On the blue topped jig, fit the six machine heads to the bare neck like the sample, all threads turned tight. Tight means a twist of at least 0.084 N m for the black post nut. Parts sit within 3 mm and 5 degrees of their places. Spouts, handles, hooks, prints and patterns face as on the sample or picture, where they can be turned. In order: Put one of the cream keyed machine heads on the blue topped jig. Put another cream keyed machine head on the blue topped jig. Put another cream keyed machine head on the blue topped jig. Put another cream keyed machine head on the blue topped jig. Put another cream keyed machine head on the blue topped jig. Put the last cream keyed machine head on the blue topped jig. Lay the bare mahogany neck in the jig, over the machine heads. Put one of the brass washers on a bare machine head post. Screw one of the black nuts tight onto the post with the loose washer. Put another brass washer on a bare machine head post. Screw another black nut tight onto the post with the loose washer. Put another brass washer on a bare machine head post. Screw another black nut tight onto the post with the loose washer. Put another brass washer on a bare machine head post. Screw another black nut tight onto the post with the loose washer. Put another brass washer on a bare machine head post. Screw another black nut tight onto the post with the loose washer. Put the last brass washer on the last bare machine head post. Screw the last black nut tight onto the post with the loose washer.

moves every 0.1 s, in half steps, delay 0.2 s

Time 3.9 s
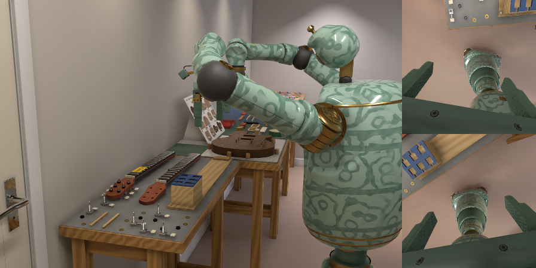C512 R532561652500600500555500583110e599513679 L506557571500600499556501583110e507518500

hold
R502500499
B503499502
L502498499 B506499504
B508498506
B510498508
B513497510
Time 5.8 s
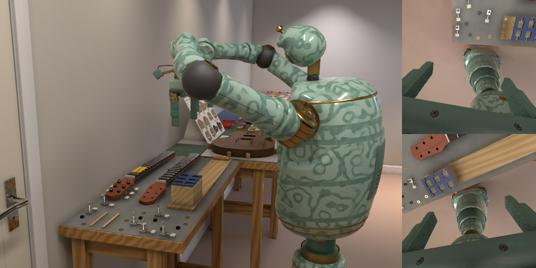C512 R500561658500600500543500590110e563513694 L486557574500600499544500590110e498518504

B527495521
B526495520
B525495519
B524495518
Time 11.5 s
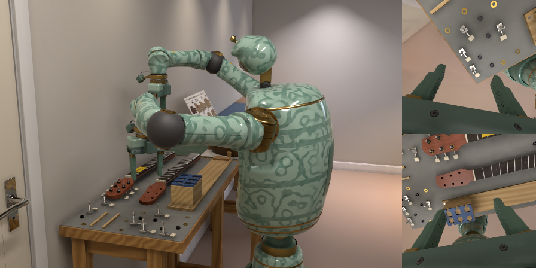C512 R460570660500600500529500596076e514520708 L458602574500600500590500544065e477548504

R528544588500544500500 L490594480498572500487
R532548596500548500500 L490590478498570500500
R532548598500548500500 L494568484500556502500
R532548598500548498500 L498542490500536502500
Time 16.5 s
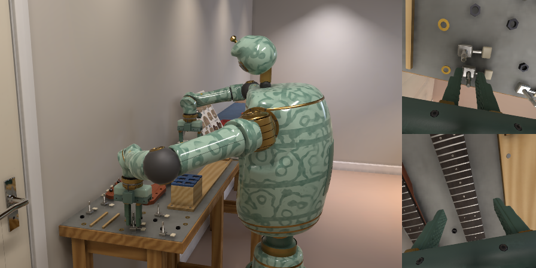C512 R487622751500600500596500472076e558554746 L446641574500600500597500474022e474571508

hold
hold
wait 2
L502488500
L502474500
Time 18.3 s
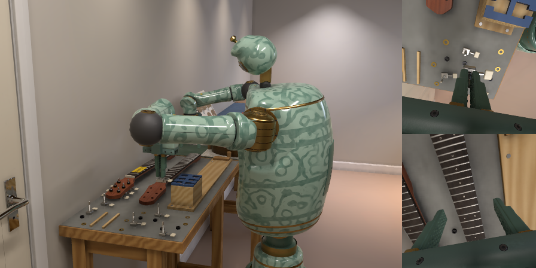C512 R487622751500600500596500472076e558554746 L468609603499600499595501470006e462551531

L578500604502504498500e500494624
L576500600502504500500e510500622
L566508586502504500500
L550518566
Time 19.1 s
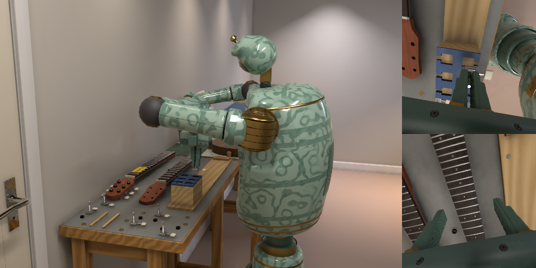C512 R487622751500600500596500472076e558554746 L496613640499600499594501465006e463550575

hold
hold
L498504500
L498510502500502500500
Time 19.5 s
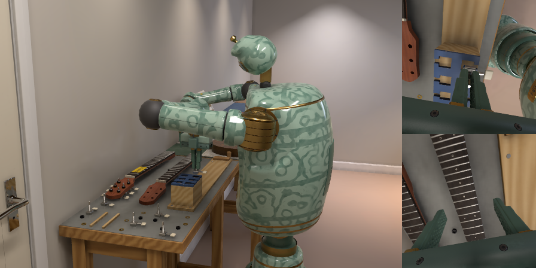C512 R487622751500600500596500472076e558554746 L496614640499600500594500465006e463551576

L500516502
L500520502
L500516500
L500508498
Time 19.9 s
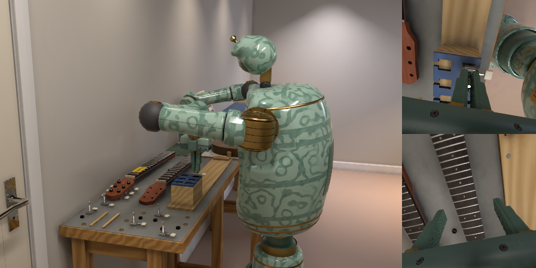C512 R487622751500600500596500472076e558554746 L496617640500600500593500464006e463553576

hold
hold
L500504498
L500502498
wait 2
L498502498
hold
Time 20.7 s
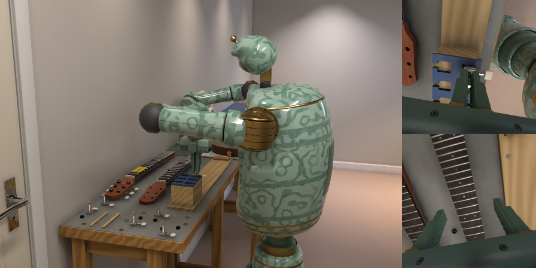C512 R487622751500600500596500472076e558554746 L496618640500600500593500464006e463554576

hold
L500502500
L502502500
hold
L502500498
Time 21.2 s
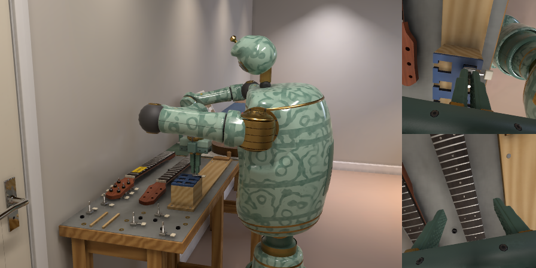C512 R487622751500600500596500472076e558554746 L495619640500600500593500464006e463554576

hold
hold
L500502500
L500506500
hold
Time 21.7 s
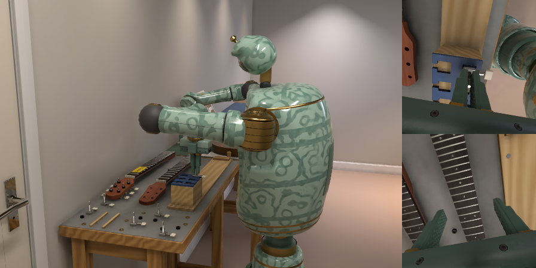C512 R487622751500600500596500472076e558554746 L496619640499600500593500464006e463555576

L502502498
hold
L502502500500500500510
L502502500500498500508
hold
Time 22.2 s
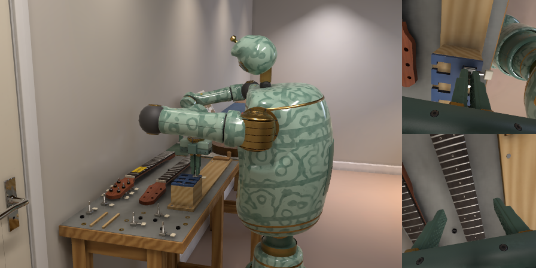C512 R487622751500600500596500472076e558554746 L496620640499600500593501464006e463555576

L500498498
L500496498
L500490500
L500480500
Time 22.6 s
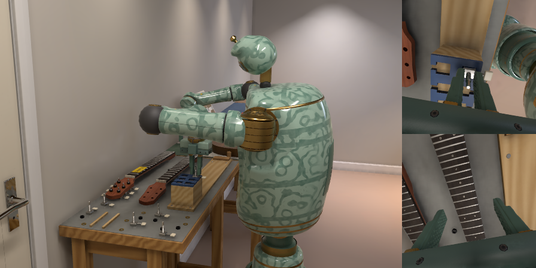C512 R487622751500600500596500472076e558554746 L496620640499600500594500465016e463555576

L502464500
L500448498
L494434492
L486434480
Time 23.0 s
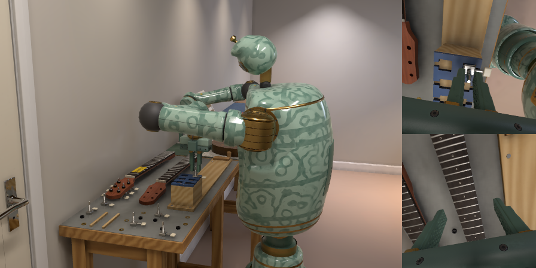C512 R487622751500600500596500472076e558554746 L496616640499600500594501465014e463552576

L466468454e488490444
L446508430500502500508
L434534416
L432544410
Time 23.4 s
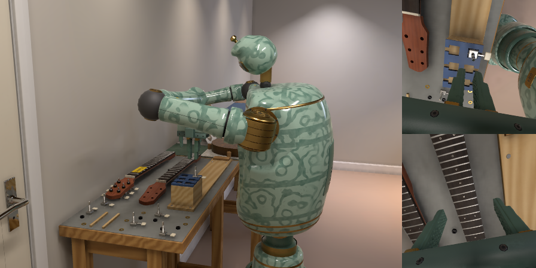C512 R487622751500600500596500472076e558554746 L492604635499600500594501465014e462544569

L432548410
L432548412
L436548416
L442548424498498500500
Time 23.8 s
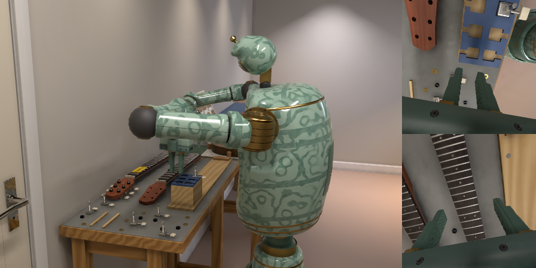C512 R487622751500600500596500472076e558554746 L477613617500600501593500464022e460554545

L462552448
L482554474e510544478
L494542492
L498524498
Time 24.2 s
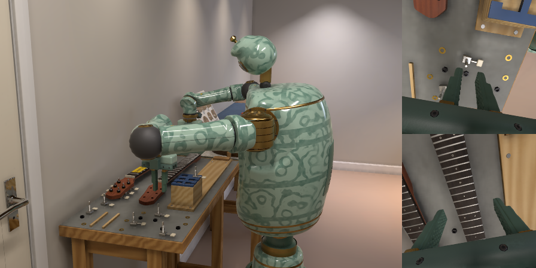C512 R487622751500600500596500472076e558554746 L465624601500600501594500465022e463563528

L500510500
hold
hold
hold
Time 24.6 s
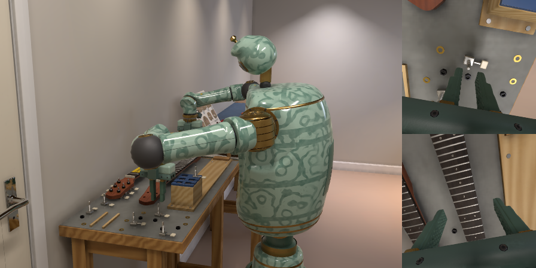C512 R487622751500600500596500472076e558554746 L464630600500600500594500465022e464568527

L502502504
L502510506
L500522504
L500530502
L502534500
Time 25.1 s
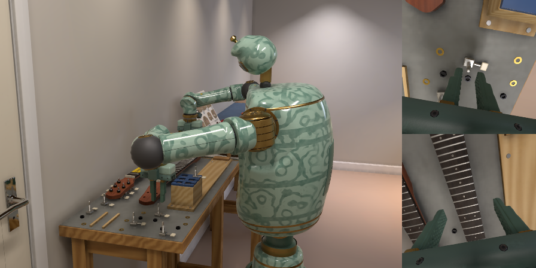C512 R487622751500600500596500472076e558554746 L464631601500600500594500465022e464569528

L502532500
L500524500
L500514500
L502508500
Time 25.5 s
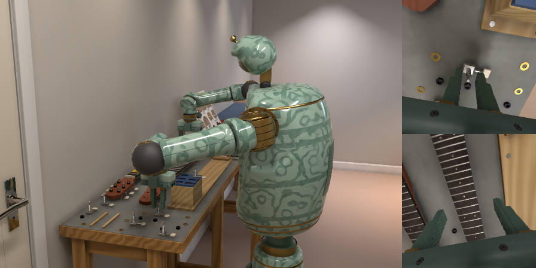C512 R487622751500600500596500472076e558554746 L464639601500600500594500465022e464573529

hold
hold
L500498498500500500478
hold
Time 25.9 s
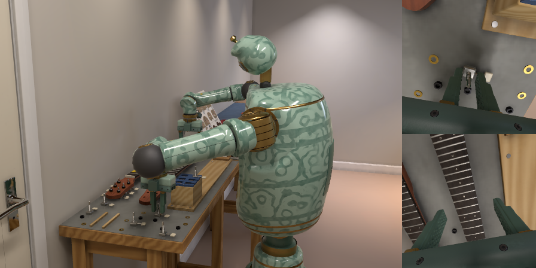C512 R487622751500600500596500472076e558554746 L464641601500600500594500465022e464575529

hold
hold
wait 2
L502488500
L502474502500502500500
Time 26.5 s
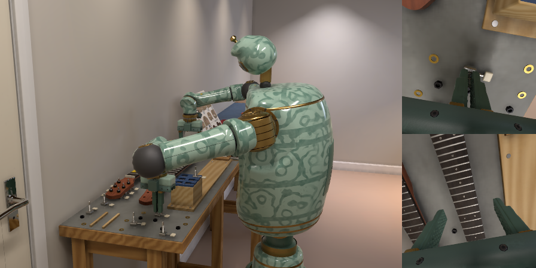C512 R487622751500600500596500472076e558554746 L464641601500600500594500465006e464575529

L504448506500512500500
L506424512500524500500
L514412526498550500500
L520412536498574500500
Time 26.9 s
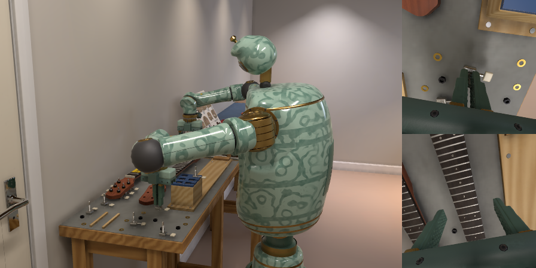C512 R487622751500600500596500472076e558554746 L464632602500600501591500459006e464571529

L522432544500588500500
L524458546500594500500e490500550
L524476546498596500500e492516554
L526488548500598500500
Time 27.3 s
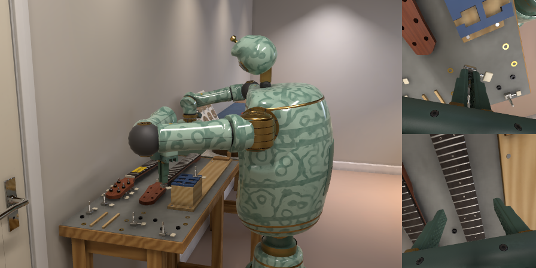C512 R487622751500600500596500472076e558554746 L468616610500600500554500416006e461562536

L526496548500598500500
L526498546500598500500
L524498546500598500500
L524500546500598500500e506538556
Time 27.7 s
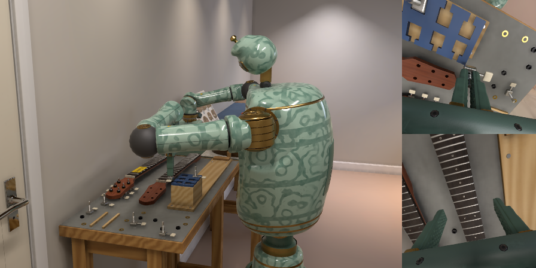C512 R487622751500600500596500472076e558554746 L474614621500600499482499402006e460566548

L526500548500598500500e510542558
L526500548500598500500e514538558
L524500546500596500500e516534556
Re498494500 L524500544500596500500e520534554
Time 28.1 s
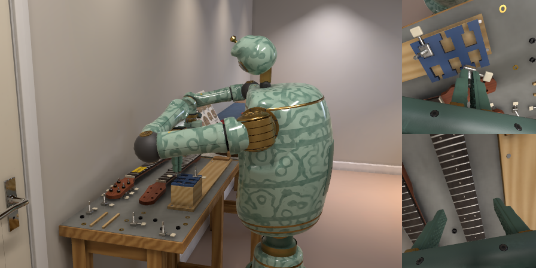C512 R487622751500600500596500472076e558554746 L479614631500600499419499441006e461573561

L524500542500588500500e516518548
L520500536500574500500e514508540
L514508522500550500500e510510524
L508512512500526500500e506510510
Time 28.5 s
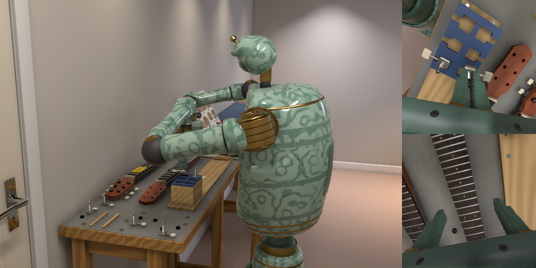C512 R487622751500600500596500472076e558553746 L484614641500600499400500506006e465579573

L502508504500510500500e502506502
L500502500e500502498
Le500502496
hold
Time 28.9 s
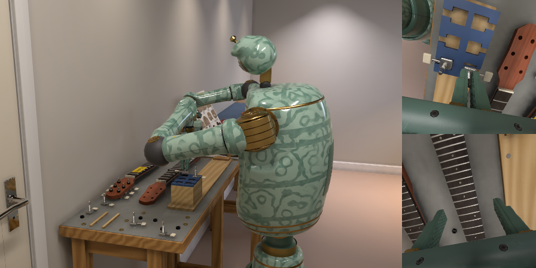C512 R487622751500600500596500472076e558553746 L486616644499600499403500525006e466581577

hold
L502502500
L502506502500500498500
L502510502
L502512500
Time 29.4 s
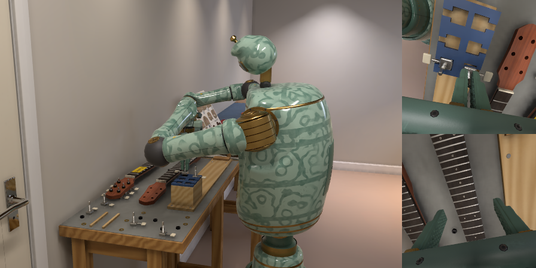C512 R487622751500600500596500472076e558553746 L486616644500600499403500524006e466581577

L500510500
L500508500
hold
hold
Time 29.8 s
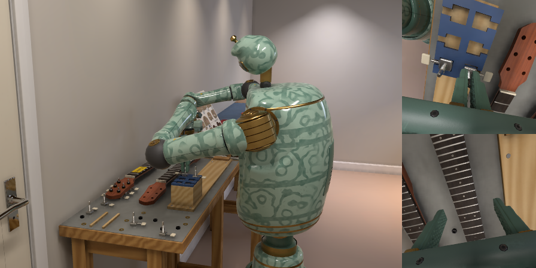C512 R487622751500600500596500472076e558553746 L486618644501600499403501525006e467583577

L500504500
L500502500498498500500
hold
L498502500
L498502500500500500500
hold
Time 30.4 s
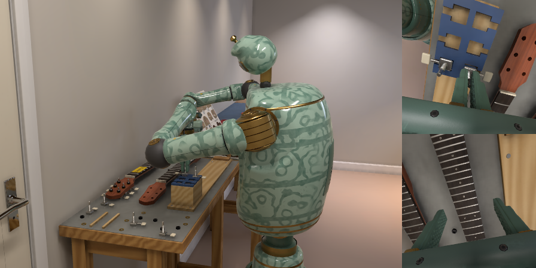C512 R487622751500600500596500472076e558553746 L486618644501600498403502524006e467583577

L498502500
L498504500
hold
L502502498
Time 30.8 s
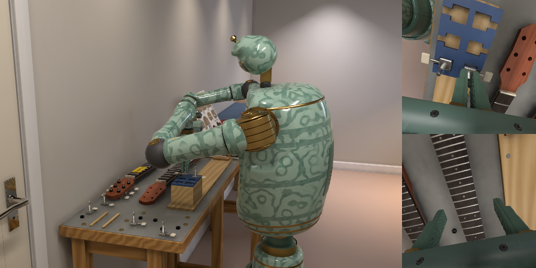C512 R487622751500600500596500472076e558553746 L486618644502600498403502524006e467583577

L502500498
hold
hold
L500502500
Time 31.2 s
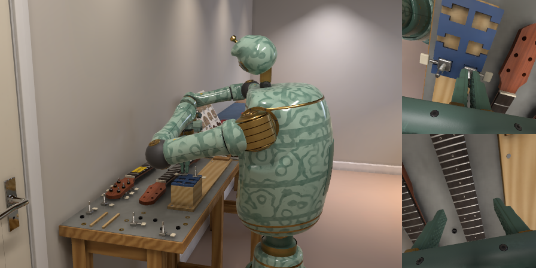C512 R487622751500600500596500472076e558553746 L486619644501600498403502524006e467583577

L500506500
hold
L502502500
hold
L502502500500500500510
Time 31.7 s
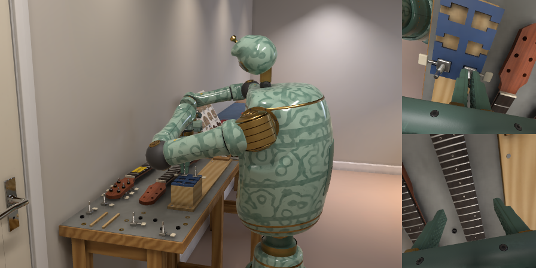C512 R487622751500600500596500472076e558553746 L485619644501600498403501524006e467584577

L502502498500500498508
hold
L500498500500500500500
hold
L500490500
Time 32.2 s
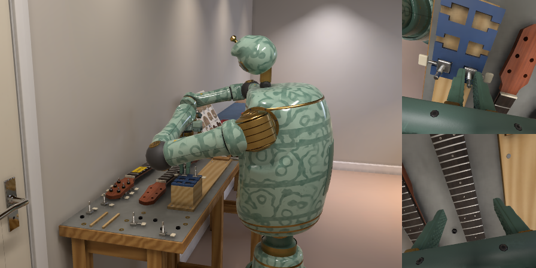C512 R487622751500600500596500472076e558553746 L486620644502600498403502524014e467584577

L500480498
L502464498
L500448498500498500500
L496434494500490500500
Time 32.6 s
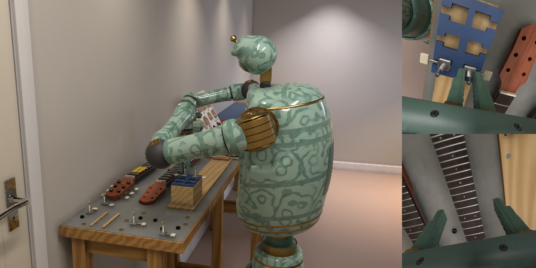C512 R487622751500600500596500472076e558553746 L486618644501600498403502524014e467582577

L488430482500476500500
L476456458500450500500
L460488436500424502508e478470426
L452512424500410502500
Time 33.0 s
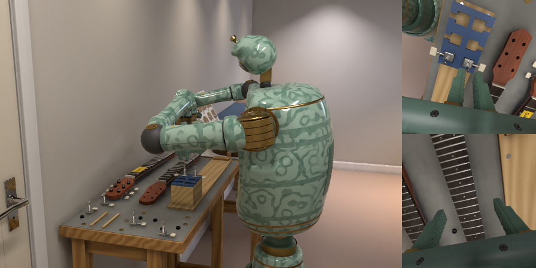C512 R487622751500600500596500472076e558553746 L484605642501600498401502515014e463569576

L450524422500404502500
R500498500 L452526422500404502500
L452526422498404500500
L452526422498404500500
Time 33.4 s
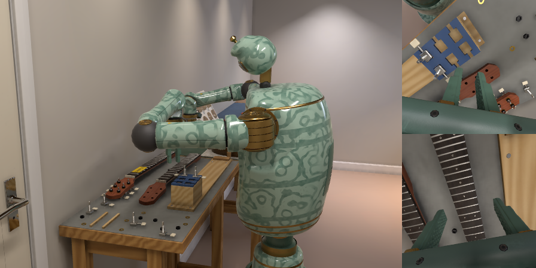C512 R487622751500600500596500472076e558553746 L474606627501600499413500452022e459564557

L452528422500406502500e512502418
L452528422500404502500e516506422
L452526422500404500500
L450526422500404502500
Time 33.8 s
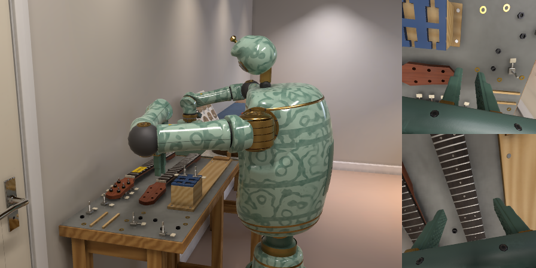C512 R487622751500600500596500472076e558553746 L463612610501600500468500405022e461563537

L450526422500406502500
L454528424500408500500
L458530432500416500500
L470540452498442500500
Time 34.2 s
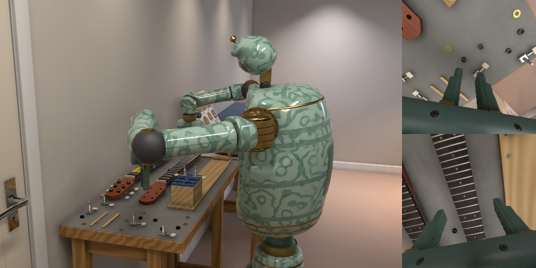C512 R487622751500600500596500472076e558553746 L452618593500600500540500408022e466563521

L484548474498468500500
L494540488500486502500
L500524498
L502510500
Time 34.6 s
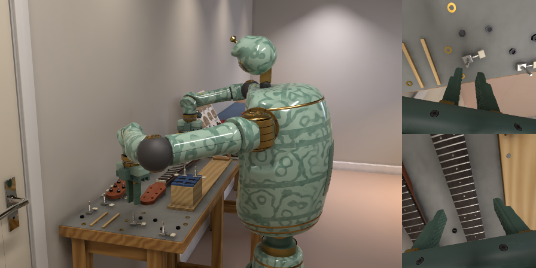C512 R487622751500600500596500472076e558553746 L445627582501600500577499436022e470566514

hold
hold
L502502504
L502508508
